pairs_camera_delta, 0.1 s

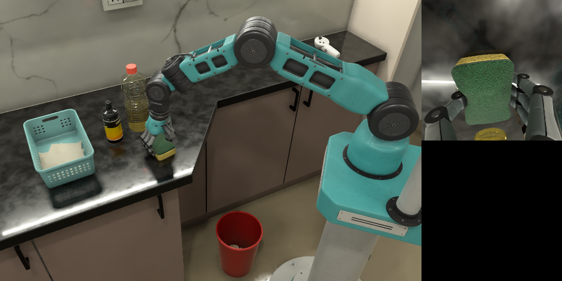R -169 17 1226, -12 75 65, -81 31 -50, 48, tips 0 -36 122, 19 26 123, 0 26 123, -19 26 123. Camera 1652, 1 -76 -65

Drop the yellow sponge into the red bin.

position x=+15 y=-2 z=+4 rotation rx=-0.1 ry=+0.0 rz=-0.1 grip=-15 thumb thumb_x=+0 thumb_y=+6 thumb_z=+0 index index_x=+0 index_y=-2 index_z=+0 middle middle_x=+0 middle_y=-3 middle_z=+0 ring ring_x=+0 ring_y=-3 ring_z=+0
